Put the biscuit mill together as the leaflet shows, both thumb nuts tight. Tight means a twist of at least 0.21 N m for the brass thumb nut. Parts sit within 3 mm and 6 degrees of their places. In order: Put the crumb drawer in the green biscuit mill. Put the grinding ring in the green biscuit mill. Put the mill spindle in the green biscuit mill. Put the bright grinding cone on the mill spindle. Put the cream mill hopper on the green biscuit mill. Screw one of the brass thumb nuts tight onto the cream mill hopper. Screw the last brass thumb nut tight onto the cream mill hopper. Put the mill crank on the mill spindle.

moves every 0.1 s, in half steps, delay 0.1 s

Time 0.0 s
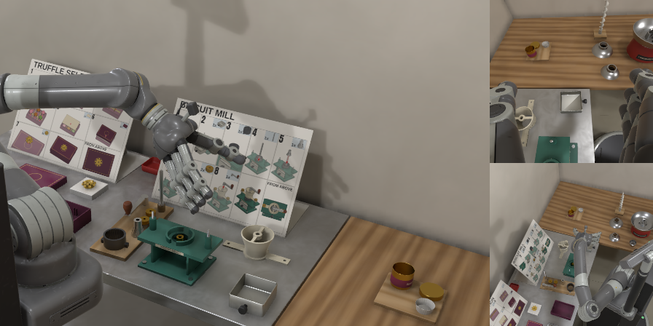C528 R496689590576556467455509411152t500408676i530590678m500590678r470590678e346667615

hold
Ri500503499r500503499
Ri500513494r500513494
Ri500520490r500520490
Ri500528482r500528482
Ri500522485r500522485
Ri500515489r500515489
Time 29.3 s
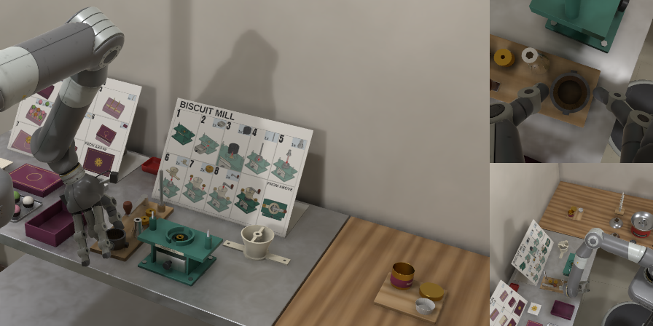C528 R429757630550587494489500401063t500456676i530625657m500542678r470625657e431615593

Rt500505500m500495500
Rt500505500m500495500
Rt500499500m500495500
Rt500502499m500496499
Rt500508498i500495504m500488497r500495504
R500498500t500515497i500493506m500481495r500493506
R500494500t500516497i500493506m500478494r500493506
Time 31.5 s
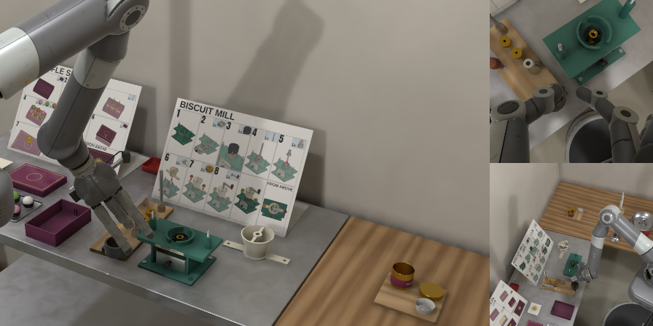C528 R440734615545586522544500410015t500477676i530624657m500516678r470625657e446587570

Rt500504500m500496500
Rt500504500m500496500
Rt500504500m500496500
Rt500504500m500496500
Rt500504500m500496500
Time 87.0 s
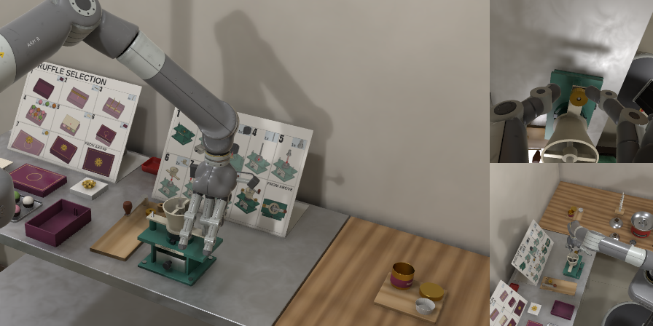C528 R493735613500600499467500406037t500473676i530625657m500533680r470624657e419604597

R470500458m500492498
R535500444m500498499
R577500463m500499500
R574500500
R529502540t500507499
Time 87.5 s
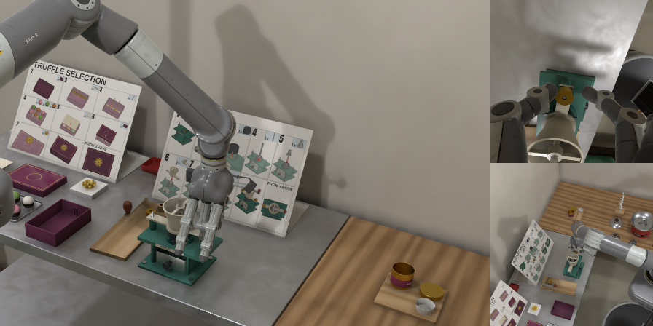C528 R497736608500600500467500406032t500470676i530625657m500526678r470624657e422603596

R466498554t500502499
R423500537t500501500
R428500497
R471500456m500491498
R535500444m500498499
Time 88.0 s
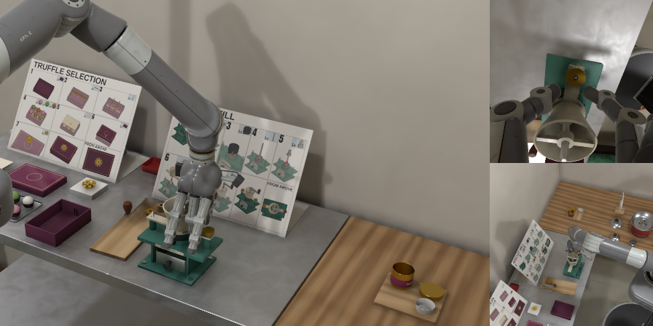C528 R486735612501600500467500406031t500472676i530625657m500526678r470624657e414601599

R574500464
R574500500m500501500
R538502535t500507498
R512498538t500503499
Rt500501500
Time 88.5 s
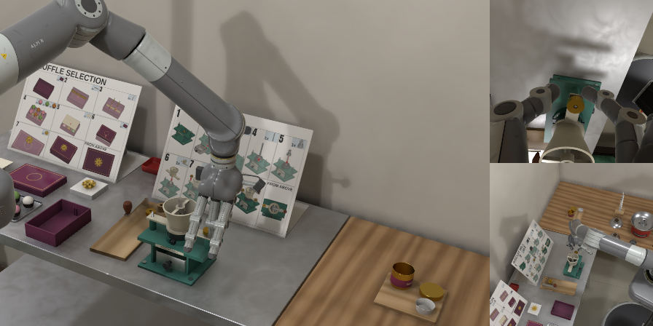C528 R498735611500600500467500406030t500472676i530625657m500525678r470624657e422604596

hold
hold
hold
hold
hold
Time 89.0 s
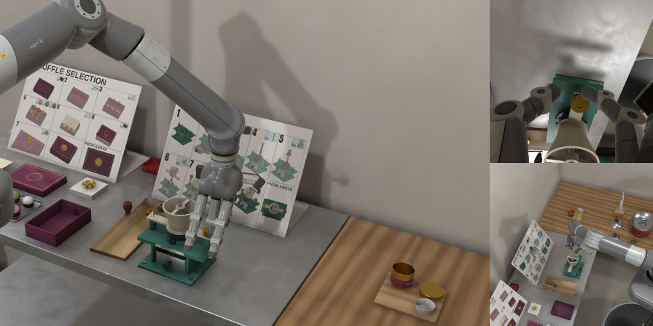C528 R498735612500600500467500406030t500472676i530625657m500525678r470624657e422605596

R502500501
hold
R499500502
hold
hold
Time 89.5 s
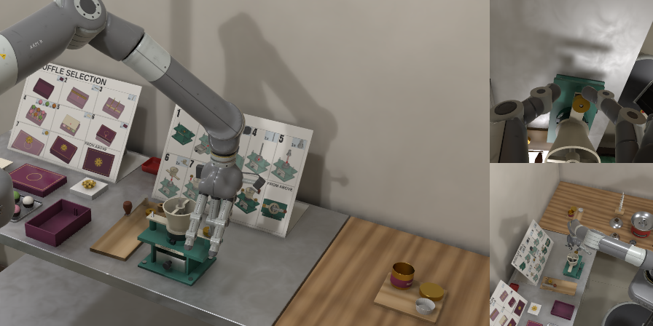C528 R498735613500600500467500406030t500472676i530625657m500525678r470624657e422605596

R473500509
R431500521e444482521
R418500507
R440500476m500492499
R505500446
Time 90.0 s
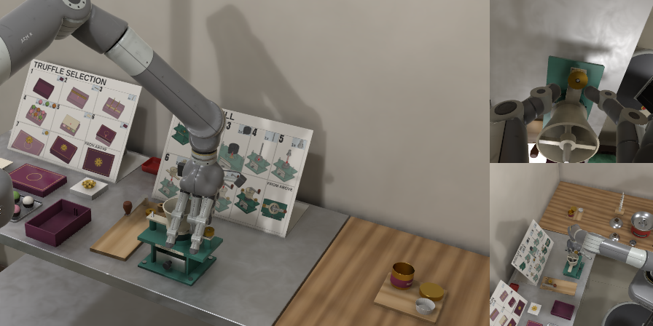C528 R486735613501600500467501406032t500472676i530625657m500528678r470624657e414602599

R565500448
R578500484
R555502519t500508498
R496500552
R436500551t500502499
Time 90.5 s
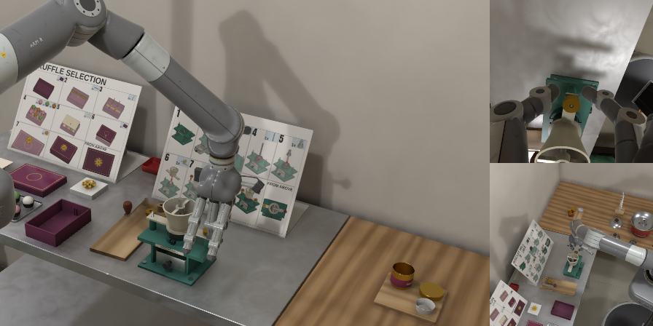C528 R498735610500600500467500406030t500472676i530625657m500525678r470624657e422604596

R425500516
R443498476
R506500445t500499500
R564500449
R578500484t500501500
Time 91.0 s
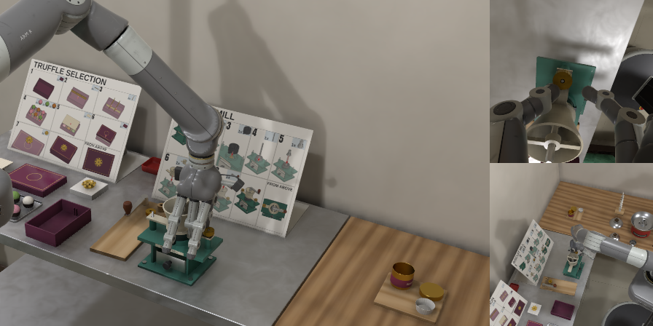C528 R488735609500600501467501406034t500468676i530625657m500526678r470624657e415599598

R555504519t500507499
R496502552
R436500551t500502500
R423498515
R439500478
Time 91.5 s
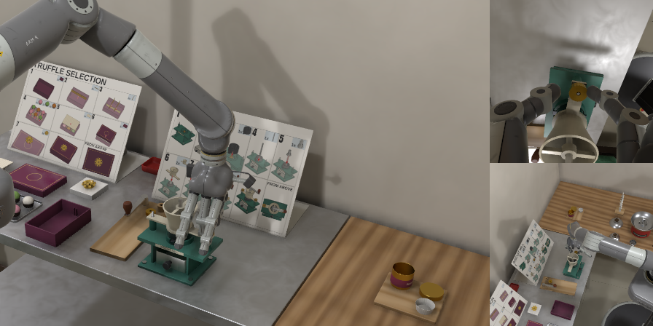C528 R490736614500600500467500406036t500472676i530625657m500531680r470624657e418603598

R505500446
R564502449
R581500483
R562502516
R498500548t500504499
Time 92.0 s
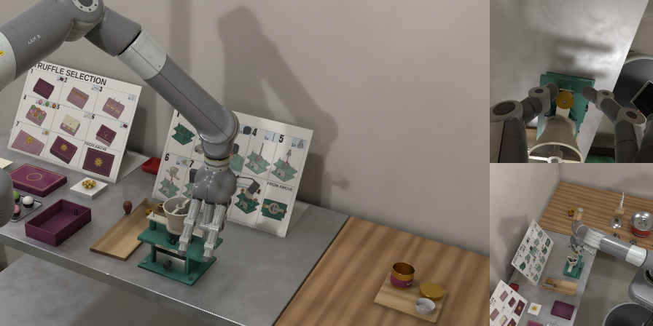C528 R497736607500600500467500406032t500470677i530625657m500525678r470624657e421601596

R436498551e444498526
R422498517
R442500477
R505500446500492500500
R565500452499480502500
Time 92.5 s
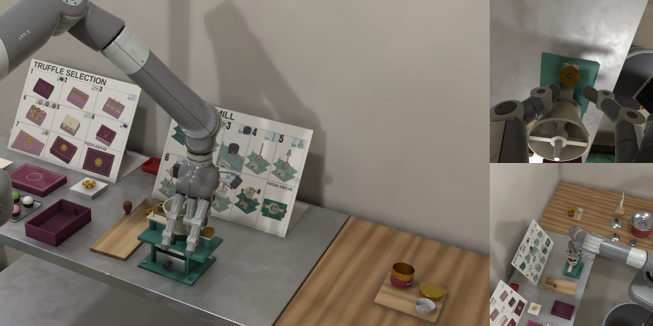C528 R485735610501600500468500405030t500472676i530625657m500526678r470624657e413600599

R577500490499474502500t500501500
R559502526498472499500t500505499
R506502537500470500500t500504499
R465500507498470499500m500498500
R461500485501470498500t500506500m500494500
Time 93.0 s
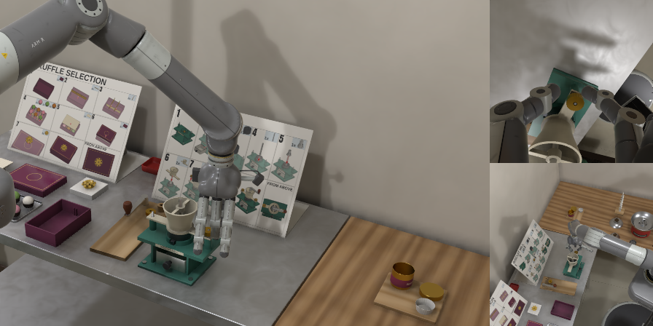C528 R496736612500600500494500400030t500472676i530625657m500525678r470624657e422603595

R481500488503468499500
R500502496500476500500t500505500m500494500
Rt500500499m500498499
Rt500510496i500497503m500487495r500497502
R499502497t500517493i500493506m500475489r500493506
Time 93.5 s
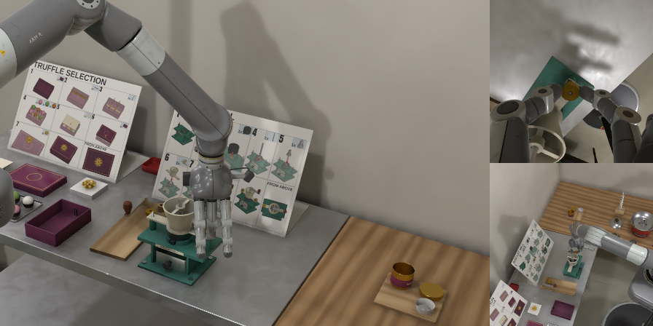C528 R492736610501600500514500401024t500474676i530625657m500521679r470624657e422598594

R499502497499518502500t500523491m500468485r500492506
R498500499499544502500i500492506r500492506
R498500499500560500500i500492506m500470486r500492506
R498500499500564500500i500492506r500492505
R498500499500564500500i500492505r500492505
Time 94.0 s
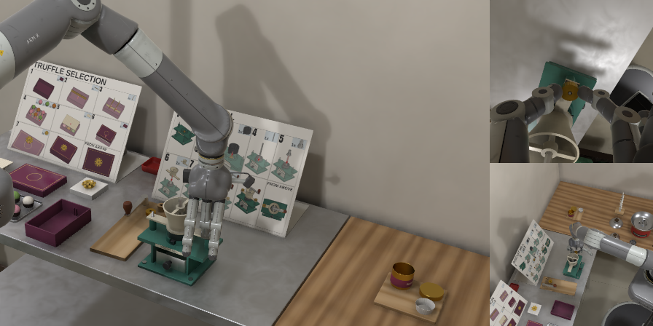C528 R491736610500600500474500404021t500475676i530613666m500519678r470612667e418601597

R498500499500564500500i500492505r500492505
R498500499500548500500i500492505r500492505
R498500499500522500500i500492505r500492504
Ri500492504r500492504
Rr500492504
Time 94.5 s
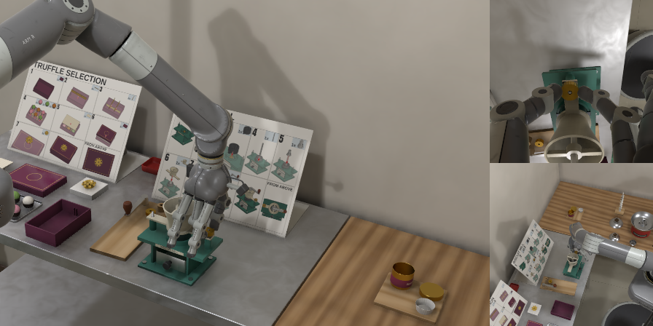C528 R491736610500600500444500417021t500475676i530602673m500519678r470601673e415604599

hold
Rt500515495m500480492r500498501
Rt500503499i500501500m500495499r500503499
R501498498t500499500i500502499m500501500r500504498
Rt500498500m500502500
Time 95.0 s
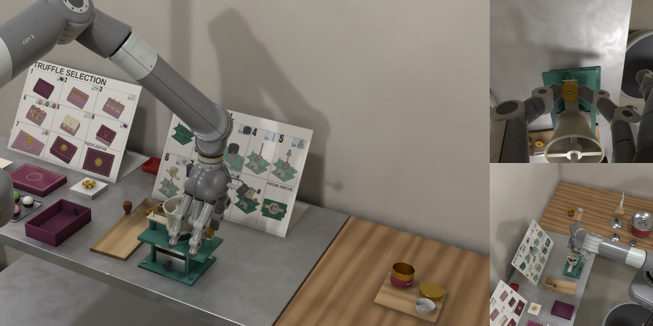C528 R491736610500600500444500417023t500474676i530599675m500520678r470597675e415604599

Rt500497500m500503500
Rt500495500i500504498m500507500r500504498
Rt500494500i500513492m500508500r500514492
Rt500496500i500516490m500506500r500516490
Rt500500499i500516489r500516489
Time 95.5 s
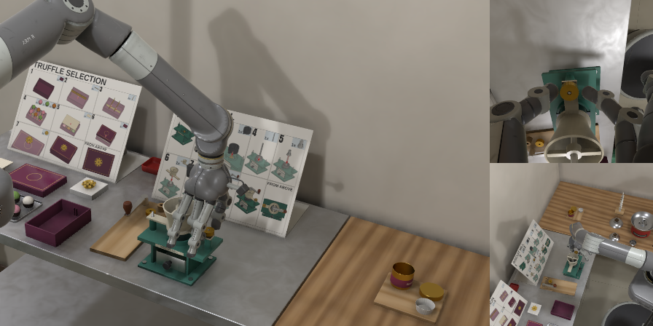C528 R491736610500600500443500418036t500468676i530607670m500527678r470606670e415604599

Rt500501500i500512491r500512491
Ri500509493r500510492
Rt500501500i500506495r500506496
Ri500504497r500504497
hold
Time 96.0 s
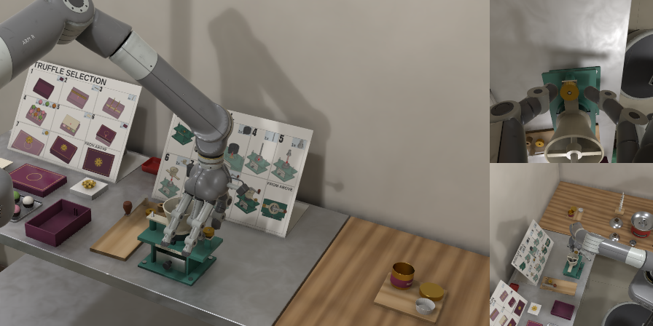C528 R491736610500600500443500418037t500468676i530623658m500529678r470624658e415604599

Ri500501499
R501496498r500503497
R501490498
R498480499
R497470501500498500500
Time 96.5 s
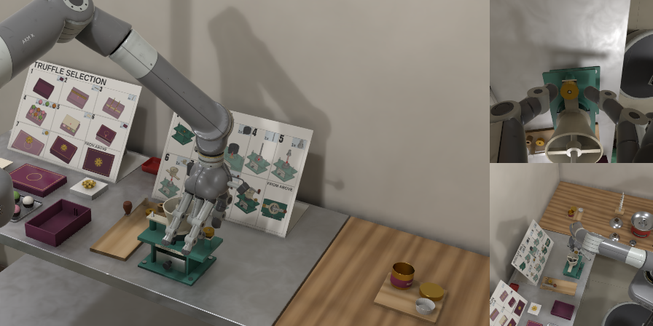C528 R491733610500600500443500418037t500468676i530624657m500529678r470622660e415602599

R492460507500490500500
R486454513500482500500t500499500m500502500r500504496
R478452520500470500500t500490500m500510500
R472454528500460500500t500482500m500518500
R464458536497450501500t500475500m500525500r500503497
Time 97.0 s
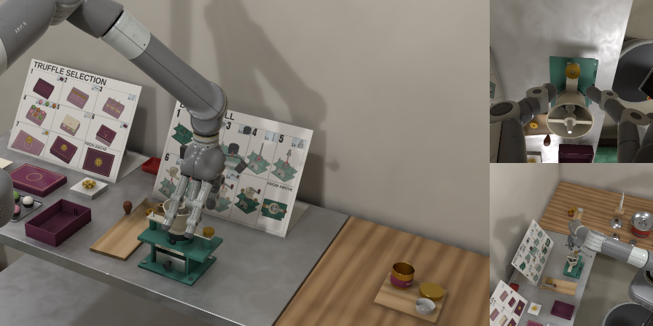C528 R488722613501600501459501409046t500464676i530624657m500534678r470622659e411594598

R458466539497442501500t500476500m500524500
R456472543500440500500
R455478544500438500500r500503497
R455484544500438500500
R455490544499438502500
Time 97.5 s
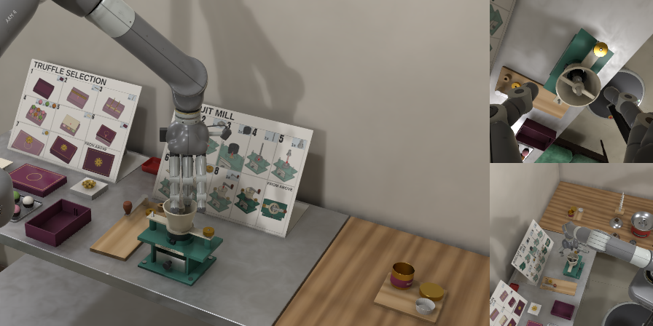C528 R476714625501600500515500401098t500439676i530624657m500560678r470621660e405584596

R455498544499438502500
R457502545500438500500r500503497
R456506543500438500500
R455512544500438500500
R455518544500438500500r500503497
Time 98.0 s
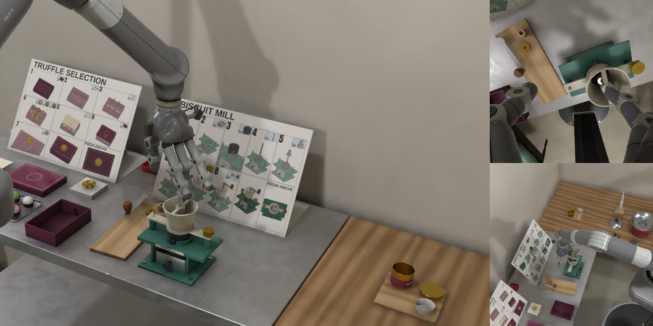C528 R464715637500600500569499428099t500438676i530624657m500560678r470620661e402581595

R454524542502440501500
R456530543502440501500r500503497e495520511
R456536543500438500500r500503497e495526513
R454540546500438500500r500506494e500530513
R456546543500438500500
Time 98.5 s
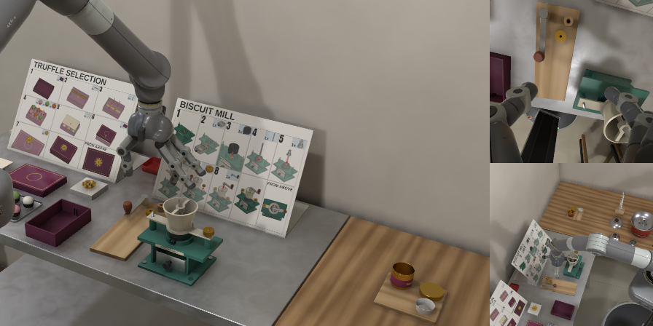C528 R451723649500600500598500480099t500438676i530624657m500560678r470617663e400585597

R456552543500438500500
R456558543502438501500
R458562539502444501500
R465562534502452501500
R470554528500460500500
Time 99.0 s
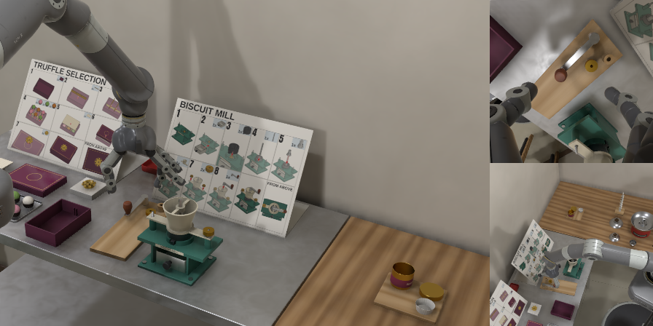C528 R439738661500600499593500537099t500438676i530624657m500560678r470619662e401598602

R478546520501470498500
R486534513503482499500
R492522507502490501500
R499510502
R500504500
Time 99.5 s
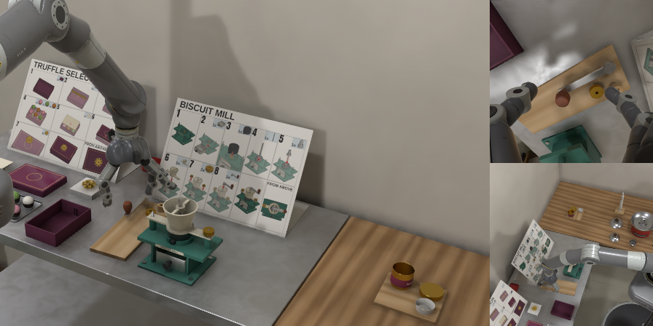C528 R435748665500600500583500556099t500438676i530624657m500560678r470619662e402608604

hold
hold
R500506500
R501516498
R503528499
R502534501
